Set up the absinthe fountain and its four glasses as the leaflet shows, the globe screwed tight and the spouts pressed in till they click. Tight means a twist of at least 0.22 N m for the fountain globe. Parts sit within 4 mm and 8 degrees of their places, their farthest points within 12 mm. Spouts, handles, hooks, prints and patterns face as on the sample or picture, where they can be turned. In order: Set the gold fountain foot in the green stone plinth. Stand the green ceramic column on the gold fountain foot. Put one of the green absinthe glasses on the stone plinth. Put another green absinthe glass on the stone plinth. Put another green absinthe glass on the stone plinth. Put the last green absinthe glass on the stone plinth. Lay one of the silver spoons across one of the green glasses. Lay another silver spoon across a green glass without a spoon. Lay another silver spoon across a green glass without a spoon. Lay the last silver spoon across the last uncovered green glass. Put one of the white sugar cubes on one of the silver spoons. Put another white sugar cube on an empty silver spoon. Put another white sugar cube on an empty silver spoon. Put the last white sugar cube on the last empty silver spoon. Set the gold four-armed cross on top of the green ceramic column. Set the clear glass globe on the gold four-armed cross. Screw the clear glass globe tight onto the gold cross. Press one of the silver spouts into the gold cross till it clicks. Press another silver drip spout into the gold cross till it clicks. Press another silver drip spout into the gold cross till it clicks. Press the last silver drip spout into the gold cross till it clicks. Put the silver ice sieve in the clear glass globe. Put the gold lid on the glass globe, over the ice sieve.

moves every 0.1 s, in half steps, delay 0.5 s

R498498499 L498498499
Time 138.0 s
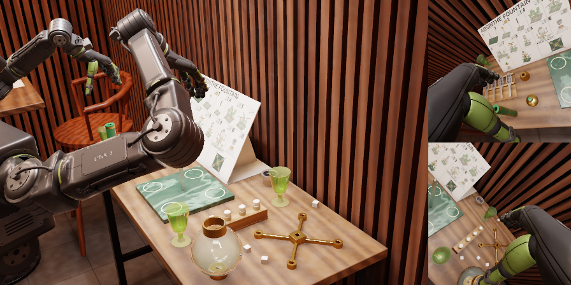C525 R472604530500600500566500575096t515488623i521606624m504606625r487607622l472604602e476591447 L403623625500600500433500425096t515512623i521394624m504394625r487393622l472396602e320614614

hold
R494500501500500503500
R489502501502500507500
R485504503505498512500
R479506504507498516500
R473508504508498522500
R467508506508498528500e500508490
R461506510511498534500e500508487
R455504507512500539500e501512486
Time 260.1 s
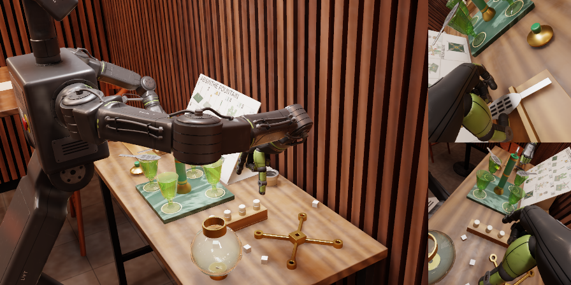C525 R513661524477597488454500589072t515488623i515606623m506543574r490540566l479540559e486598460 L431703685500600500451500587029t516483607i516423608m506456574r490460566l479461559e365617679

L497512497
L497508500
hold
hold
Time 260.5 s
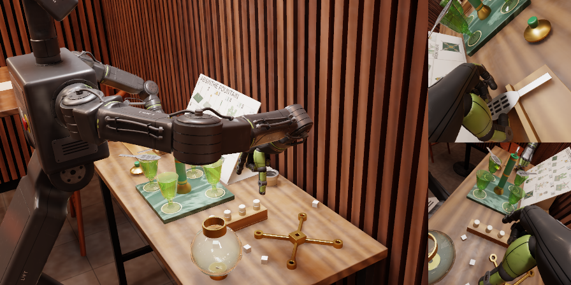C525 R513661524477597488454500589072t515488623i515606623m506543574r490540566l479540559e486598460 L432708685500600500455500589029t516483607i516423608m506456574r490460566l479461559e370621678

hold
Li500502500
L498496499t501494500i501505500
Li501505500
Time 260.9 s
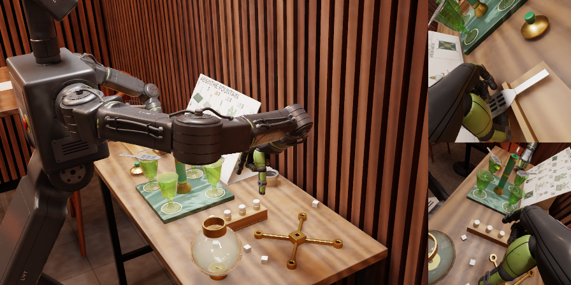C525 R513661524477597488454500589072t515488623i515606623m506543574r490540566l479540559e486598460 L432710685500600500455500589029t516483607i516423608m506456574r490460566l479461559e370622678

L498496499i501506500e504494501
Li500506500
Li500505500
Lt500502499i500502499
Lt500498499i501503498m500500498r500500498l500500499
Lt500495498i501505497m500500497r500500497l501500497
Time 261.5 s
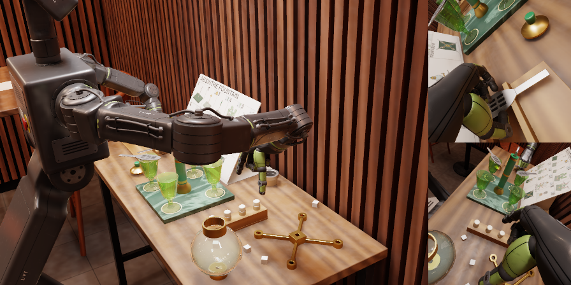C525 R513661524477597488454500589072t515488623i515606623m506543574r490540566l479540559e486598460 L432710685500600500455500589021t517478607i517429608m506456574r490460566l479461559e371621678

Lt500494498i501506497m500500497
Lt500492497i501509497m500500497r500500497
Lt500493498m500500497r500500497l500500497
Lm500500497
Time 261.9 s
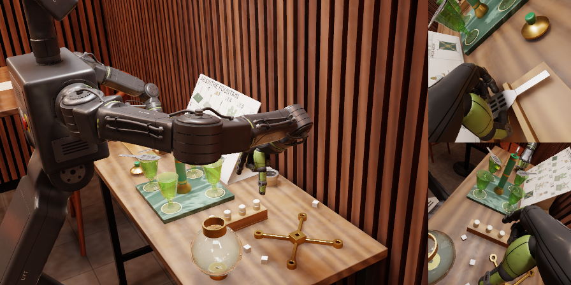C525 R513661524477597488454500589072t515488623i515606623m506543574r490540566l479540559e486598460 L432710685500600500455500589021t517480607i517431608m506456574r490460566l479461559e371621678

Lm500500497r500500497
Lm500500497r500499497l500499498
hold
Lm500500497r500499498l500499498
hold
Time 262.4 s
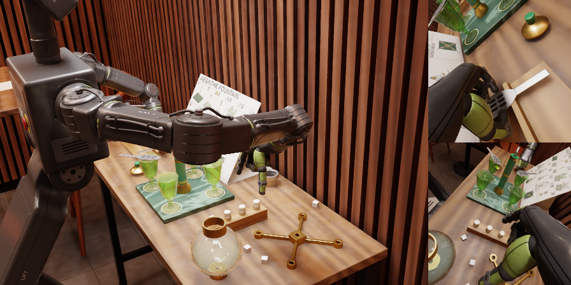C525 R513661524477597488454500589072t515488623i515606623m506543574r490540566l479540559e486598460 L432710685500600500455500589020t517478607i517430608m506456569r490460561l479461555e371621678

Lm500499498r499499498l500499498
hold
hold
Lm500500499r500498499l500499500
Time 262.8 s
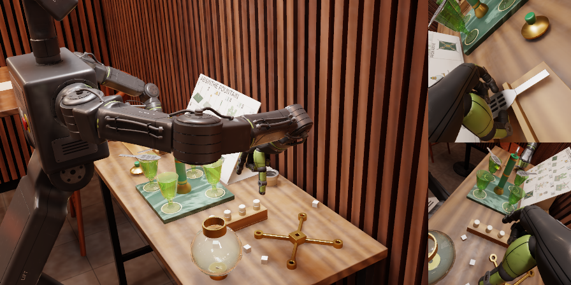C525 R513661524477597488454500589072t515488623i515606623m506543574r490540566l479540559e486598460 L432710685500600500455500589020t517478607i517430608m506456565r490459558l479460553e371621678

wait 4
L498480496
L498458490
L500438472
L502426447
L507416431
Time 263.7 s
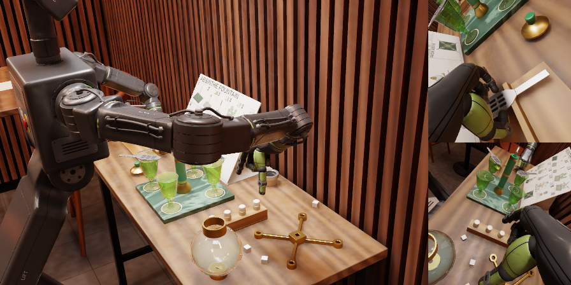C525 R513661524477597488454500589072t515488623i515606623m506543574r490540566l479540559e486598460 L432710685500600500455500589021t517478607i517430608m506455563r490457556l478458551e371621678

L512412422e471458504
L517412419498498499500
L520412416497496500500
L524418414497492500500
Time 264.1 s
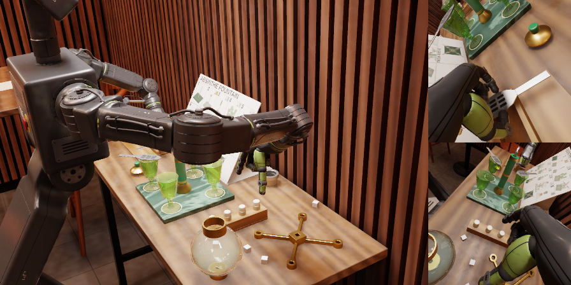C525 R513661524477597488454500589072t515488623i515606623m506543574r490540566l479540559e486598460 L432700681500600500455499589021t517478607i517431608m506455563r490457556l478458551e364615679

L529420410500486500500
L532424410500482500500
L536428408497478500500e527476504
L540434406497476500500
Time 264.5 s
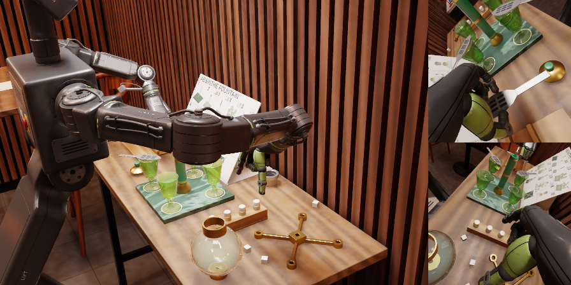C525 R513661524477597488454500589072t515488623i515606623m506543574r490540566l479540559e486598460 L435682664500600501454500589021t517478607i517431608m506455563r490457556l478458551e358607680

L542438405500474500500
L544444402500474500500
L545450400497472500500
L545458397497472500500e591464489
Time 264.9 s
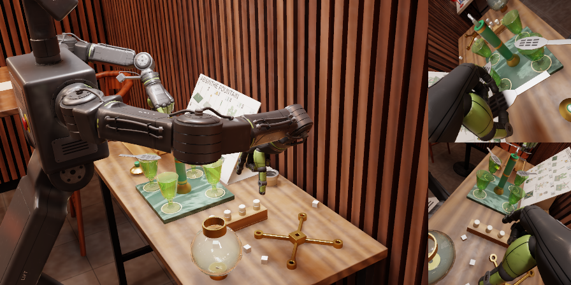C525 R513661524477597488454500589072t515488623i515606623m506543574r490540566l479540559e486598460 L442665645500600501445499584021t517478607i517431608m506455563r490457556l478458551e360602680

L545466395498470499500
L543480390500470500500t499493497
L539498390499472502500
L525522391497472500500
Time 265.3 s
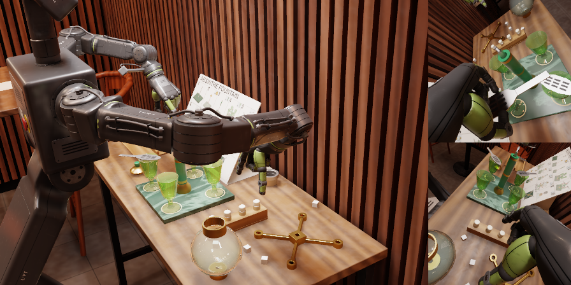C525 R513661524477597488454500589072t515488623i515606623m506543574r490540566l479540559e486598460 L452653624500600501431499572021t517478607i517431608m506455563r490457556l478458551e375597680

L507544397498472499500
L481566412498474499500
L460582431498476499500
L447586451498480499500
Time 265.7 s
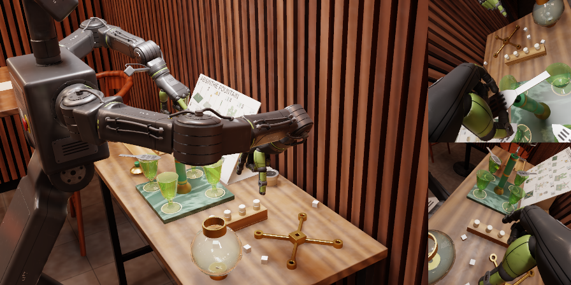C525 R513661524477597488454500589072t515488623i515606623m506543574r490540566l479540559e486598460 L462648601500600501417499556021t517478607i517430608m506455563r490457556l478458551e399591673

L445582466498484499500
L458568476501488498500e518566471
L474550484501492498500e512546476
L488526493e504524488
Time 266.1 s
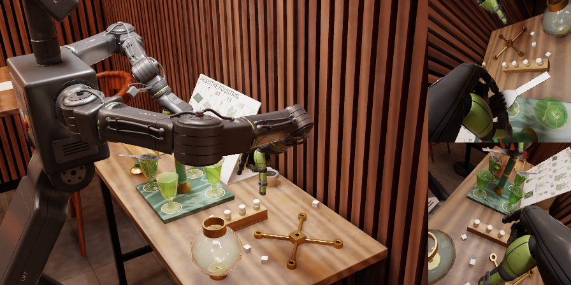C525 R513661524477597488454500589072t515488623i515606623m506543574r490540566l479540559e486598460 L462659580499600500408499539021t516478607i517430608m506455563r490457556l478458551e419602662

Le501506496
L497498500500500500500
hold
hold
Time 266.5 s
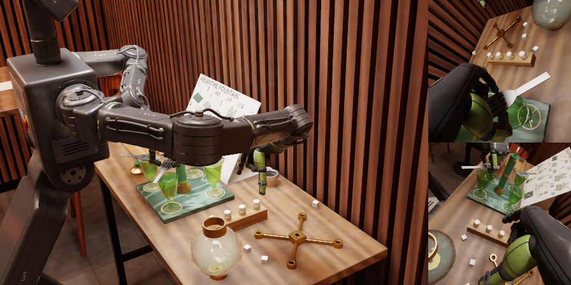C525 R513661524477597488454500589072t515488623i515606623m506543574r490540566l479540559e486598460 L453675573500600500404500529021t516478607i517430608m506455563r490457556l478458551e423616656

hold
hold
hold
L497498503
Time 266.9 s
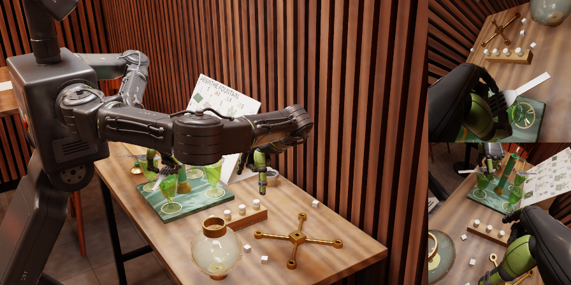C525 R513661524477597488454500589072t515488623i515606623m506543574r490540566l479540559e486598460 L452678573500600500404500528021t516478607i517430608m506455563r490457556l478458551e423617656

hold
hold
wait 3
L499508502500498500500
L500518503
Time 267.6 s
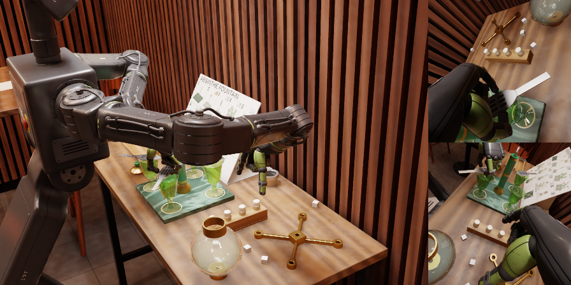C525 R513661524477597488454500589072t515488623i515606623m506543574r490540566l479540559e486598460 L452678573500600500404500528021t516478607i517430608m506455563r490457556l478458551e423617656

L500520503500498500500
L497516503
L496510502
L497502500
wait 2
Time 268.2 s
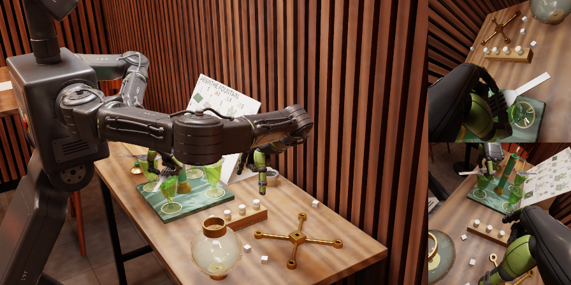C525 R513661524477597488454500589072t515488623i515606623m506543574r490540566l479540559e486598460 L452681573500600500404500527021t516478607i517430608m506455563r490457556l478458551e422619656

hold
Lt499494498i501507498
Lt500498499i501503499
L497494500t500501500i500499500
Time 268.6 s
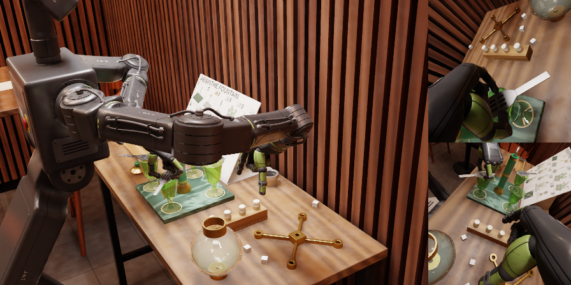C525 R513661524477597488454500589072t515488623i515606623m506543574r490540566l479540559e486598460 L452683573500600500404500526021t516478607i517430608m506455563r490457556l478458551e422621656

L497492500t500503500i500497500
L499484502t499505500i499496500
L497478500500502500500t500502500i499495500m500501503r500502502l500501502
L497484500i499497499m500501507r500501504l500501503
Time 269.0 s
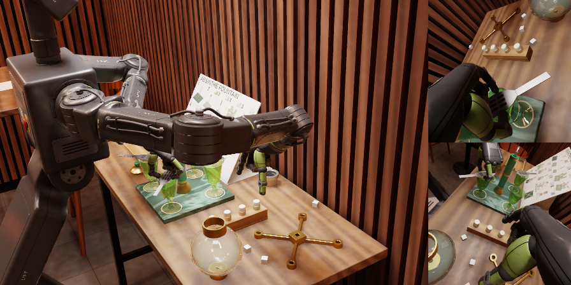C525 R513661524477597488454500589072t515488623i515606623m506543574r490540566l479540559e486598460 L452682573500600500404500526021t516478607i517430609m506455563r490457556l478458551e422620656

Lt501499499i500499499m500502507r500502507l501502505
Lm500501507l501501503
Lm500500505r500500504l501502504
Lr500500502
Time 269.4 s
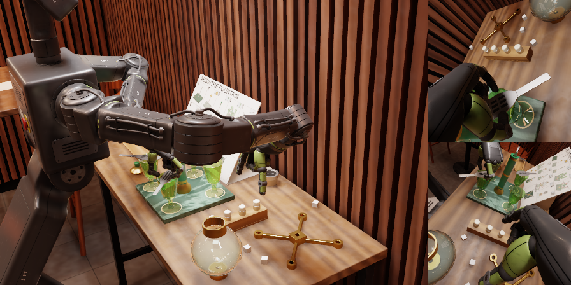C525 R513661524477597488454500589072t515488623i515606623m506543574r490540566l479540559e486598460 L452680573500600500404500527026t516482607i517427609m506455563r490457556l478458551e422619656

Lm500499502r500500502l501501503
Lr500500502l500500502
Lr500500502
Lr500501501
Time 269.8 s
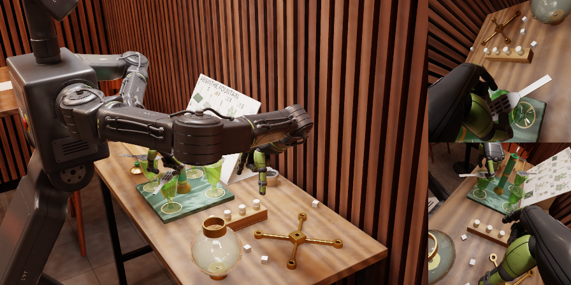C525 R513661524477597488454500589072t515488623i515606623m506543574r490540566l479540559e486598460 L452679573500600500404500527025t517481606i516425608m506457571r490459562l478460556e422618656

hold
hold
hold
hold
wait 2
